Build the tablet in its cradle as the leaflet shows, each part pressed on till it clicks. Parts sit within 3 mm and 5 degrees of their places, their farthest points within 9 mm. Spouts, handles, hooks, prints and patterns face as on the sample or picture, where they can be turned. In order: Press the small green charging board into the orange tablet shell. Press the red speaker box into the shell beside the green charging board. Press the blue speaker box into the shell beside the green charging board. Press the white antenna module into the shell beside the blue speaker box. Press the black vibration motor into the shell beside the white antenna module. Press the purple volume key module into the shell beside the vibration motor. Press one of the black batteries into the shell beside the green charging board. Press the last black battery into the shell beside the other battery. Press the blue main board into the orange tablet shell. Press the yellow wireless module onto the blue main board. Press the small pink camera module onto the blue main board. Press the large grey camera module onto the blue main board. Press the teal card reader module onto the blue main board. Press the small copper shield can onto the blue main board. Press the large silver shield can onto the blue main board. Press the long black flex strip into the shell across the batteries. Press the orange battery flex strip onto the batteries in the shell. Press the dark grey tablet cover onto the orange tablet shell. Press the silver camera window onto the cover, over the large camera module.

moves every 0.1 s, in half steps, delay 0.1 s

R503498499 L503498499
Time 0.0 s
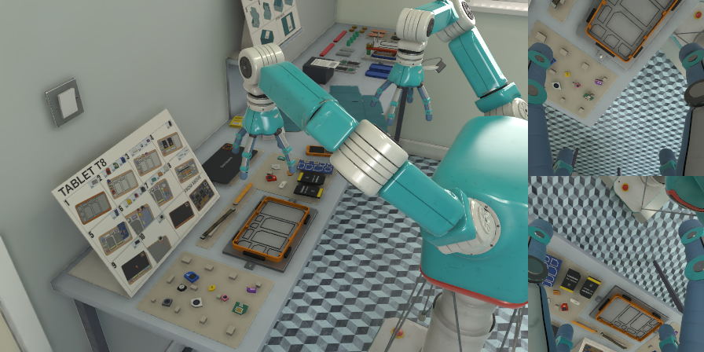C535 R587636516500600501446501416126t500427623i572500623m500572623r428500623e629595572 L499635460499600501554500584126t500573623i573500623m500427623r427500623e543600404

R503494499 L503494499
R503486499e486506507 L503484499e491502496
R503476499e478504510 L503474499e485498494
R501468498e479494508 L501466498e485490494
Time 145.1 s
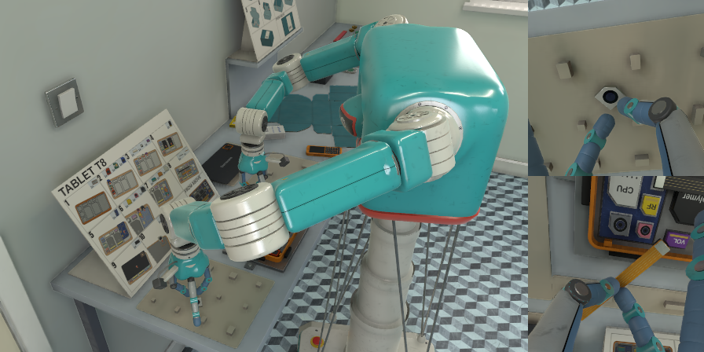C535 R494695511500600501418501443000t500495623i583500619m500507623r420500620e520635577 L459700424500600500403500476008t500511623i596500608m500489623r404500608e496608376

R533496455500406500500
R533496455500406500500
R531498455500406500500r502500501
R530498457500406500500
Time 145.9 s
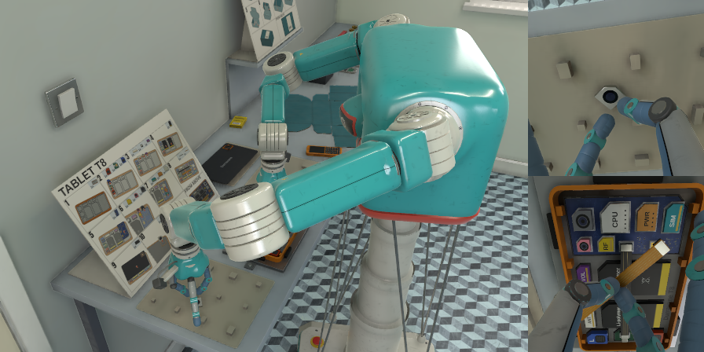C535 R507695492500600500543500410000t500495623i583500619m500507623r422500621e513628562 L459700424500600500403500476008t500511623i596500608m500489623r404500608e496607376

R525508463499420502500e491484461
R522514470500436500500
R515516480500458500500
R509514489500476500500
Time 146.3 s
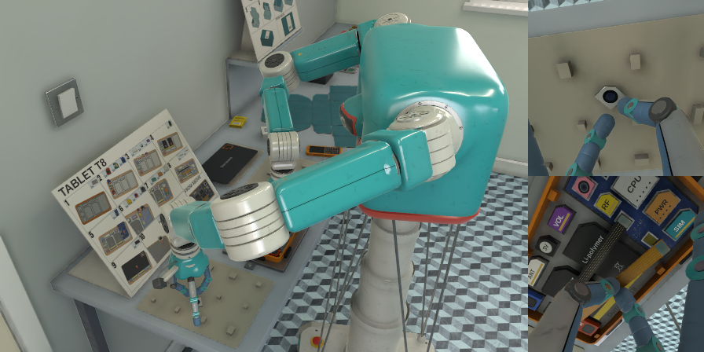C535 R512697483500600500587500450000t500495623i583500619m500507623r422500621e511625553 L459700424500600500403500476008t500511623i596500608m500489623r404500608e496607376

R504508495
hold
R502498501500500500500
hold
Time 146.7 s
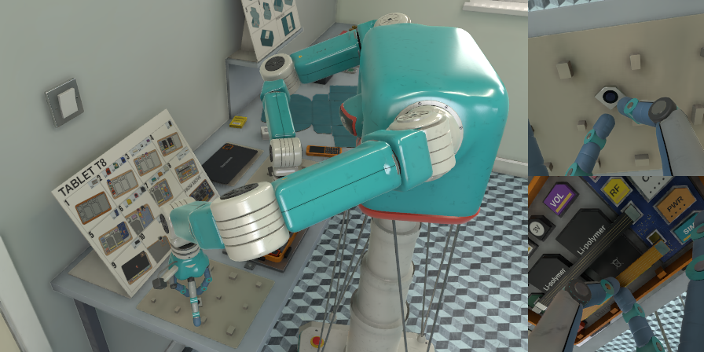C535 R513699482500600500592500460000t500495623i583500619m500507623r422500621e511626552 L459700424500600500403500476008t500511623i596500608m500489623r404500608e496607376

hold
R500502500
R500510500
R502514501
R502514501
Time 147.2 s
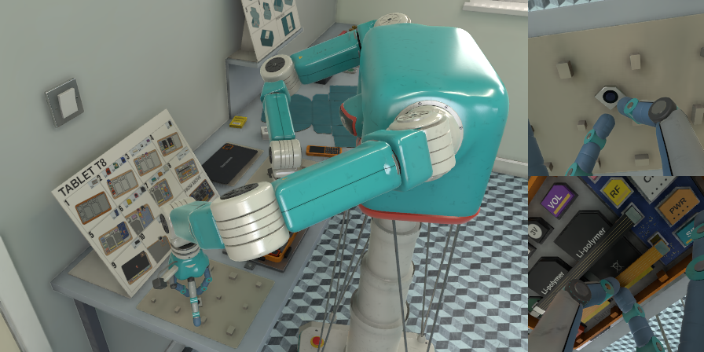C535 R513701482500600500591500460000t500495623i583500619m500507623r422500621e511627552 L459700424500600500403500476008t500511623i596500608m500489623r404500608e496607376

R502510501
R502508501
R502514501
R502520501
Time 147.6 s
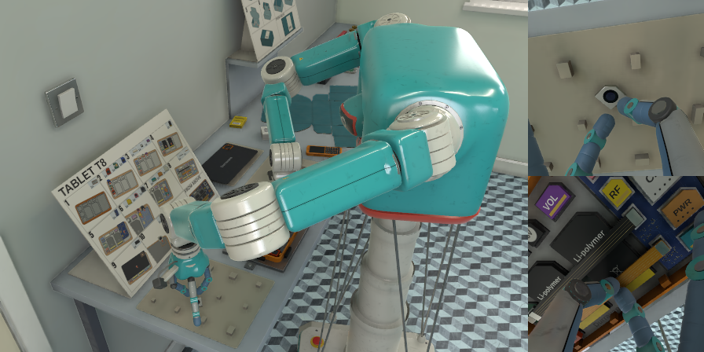C535 R513703482500600500592500460000t500495623i583500619m500507623r422500621e512628551 L459700424500600500403500476008t500511623i596500608m500489623r404500608e496607376

R502526501
R502530501
R502532501
R502528501
R503514499
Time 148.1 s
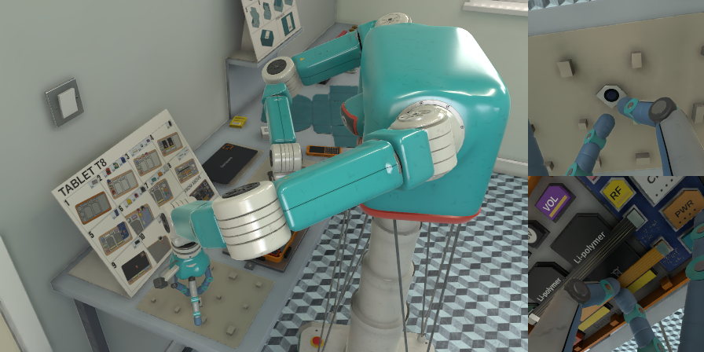C535 R513703482499600500592501460000t500495622i583500619m500508622r422500621e512629551 L459700424500600500403500476008t500511623i596500608m500489623r404500608e496607376

R503500499
R503496499
hold
hold
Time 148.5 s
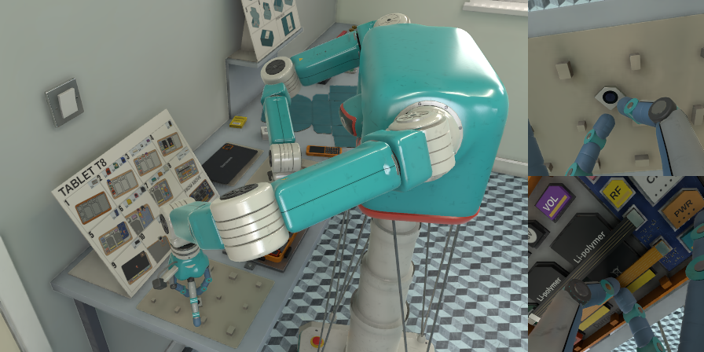C535 R513703482500600500592500460000t500495623i583500619m500507623r422500621e512628551 L459700424500600500403500476008t500511623i596500608m500489623r404500608e496608376

R503498499
hold
Rt500505497i503500498m500490495r496500497
R501496503t500499499i509500493m500498498r487500492
R498484505t500494500m500503500r487500492
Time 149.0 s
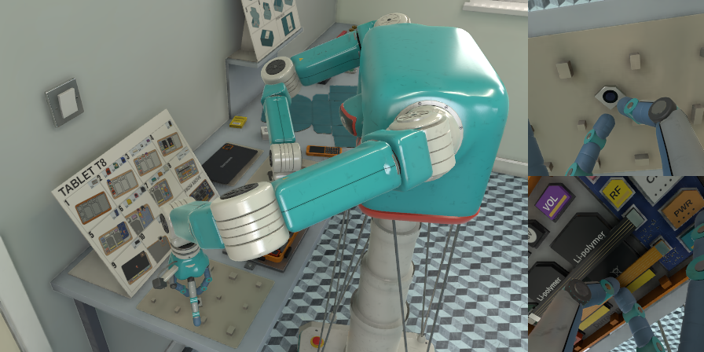C535 R513703482500600500591500460000t500495623i584500618m500507623r421500620e512628551 L459700424500600500403500476008t500511623i596500608m500489623r404500608e496607376

R494470513i508500494m500505500r489500492
R483460534t500495501i507500494m500505501r492500493
R469460561i505500496r494500495
R457472582500502500500
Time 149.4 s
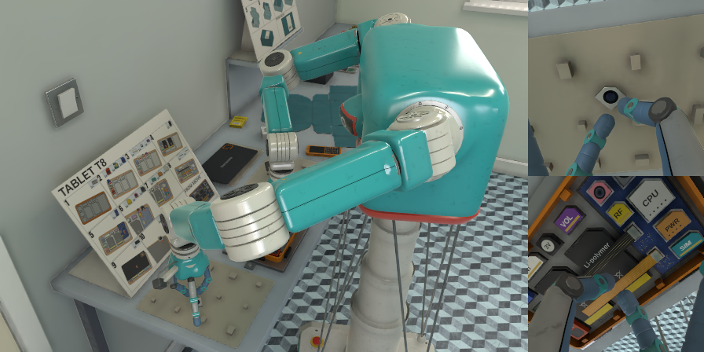C535 R510697488500600500591500460008t500489623i594500610m500511623r407500611e511625556 L459700424500600500403500476008t500511623i596500608m500489623r404500608e496607376

R450484594
R448490597
R447492599
R447494599500502500500
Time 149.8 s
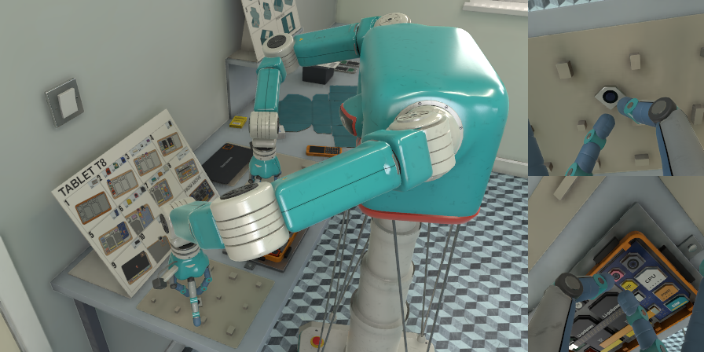C535 R499693508500600500591500459010t500488623i596500608m500512623r404500609e513619573 L459700424500600500403500476008t500511623i596500608m500489623r404500608e496607376

R447494599
R448492597
R448492597
R447492599500502500500
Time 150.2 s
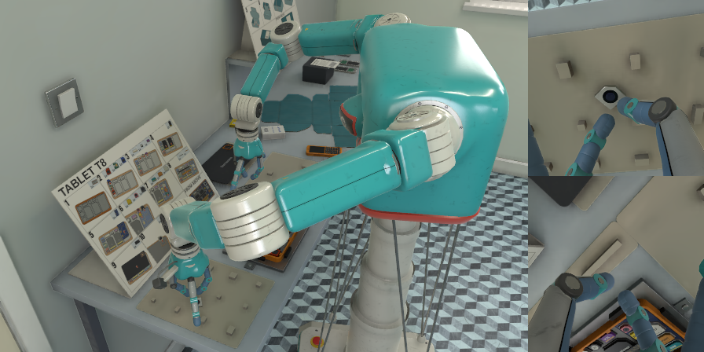C535 R487693529500600500591500458010t500488623i596500608m500512623r404500609e518615588 L459700424500600500403500476008t500511623i596500608m500489623r404500608e496607376

R448492597e522482538
R448492597e518482530
R448492597502502501500
R454498589
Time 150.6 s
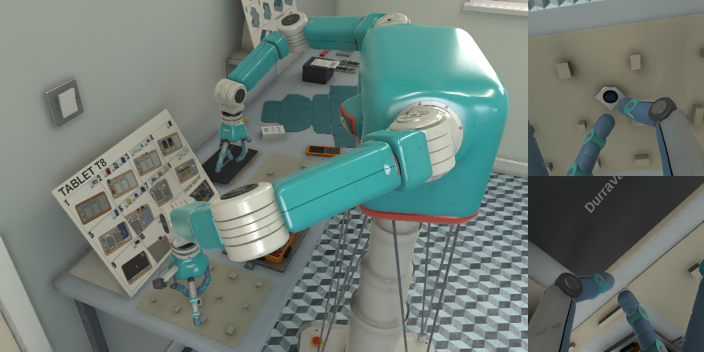C535 R477692548500600499590499457010t500488623i596500608m500512623r404500609e523611597 L459700424500600500403500476008t500511623i596500608m500489623r404500608e496608376

R462504577
R473508551499500502500
R485510528
R497506512
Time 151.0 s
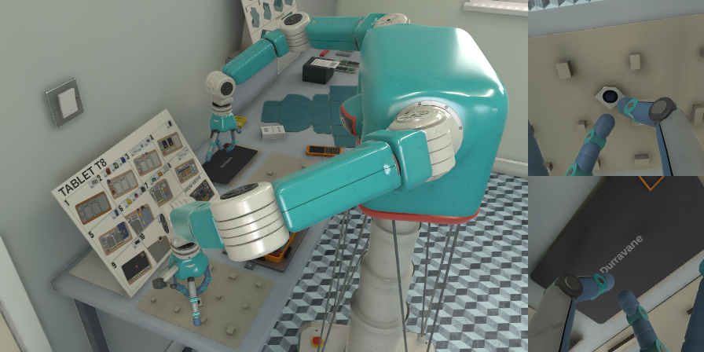C535 R468693565500600499590500456010t500488623i596500608m500512623r404500609e525612600 L459700424500600500403500476008t500511623i596500608m500489623r404500608e496607376

R501500503
hold
hold
R503500499t500491500m500509500
R503504499t500483500m500517500
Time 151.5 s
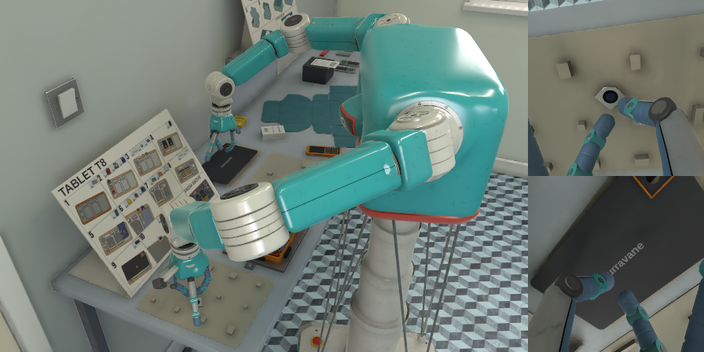C535 R468694566500600500590500456010t500488623i596500608m500512623r404500609e526612600 L459700424500600500403500476008t500511623i596500608m500489623r404500608e496607376

R504512502t500477500m500524500
R504516502t500474500m500527500
R504518502t500474500m500528500
R504520502t500473500m500529500
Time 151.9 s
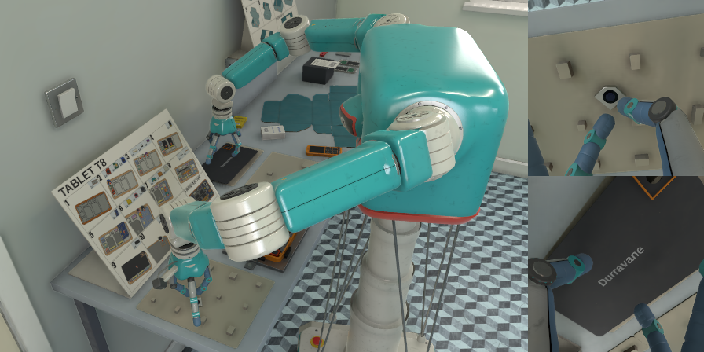C535 R468697566500600500590500456064t500460624i596500608m500538623r404500609e526614599 L459700424500600500403500476008t500511623i596500608m500489623r404500608e496607376

R505520502t500474500m500529500
R505518502t500480499m500521499
R504518502m500512499
R502518501
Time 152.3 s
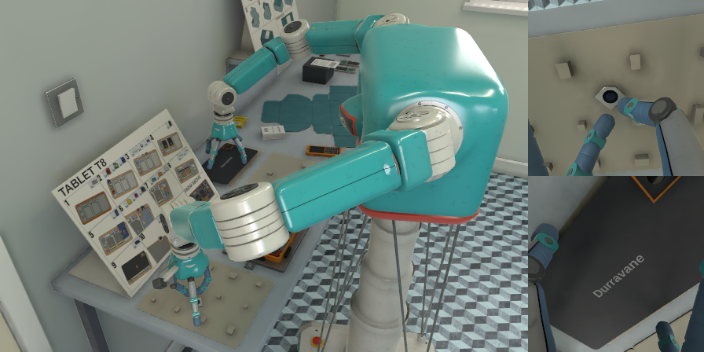C535 R469702567500600500590500456126t500430623i596500608m500569624r404500609e526617599 L459700424500600500403500476008t500511623i596500608m500489623r404500608e496607376

R502514501
R502508501
hold
hold
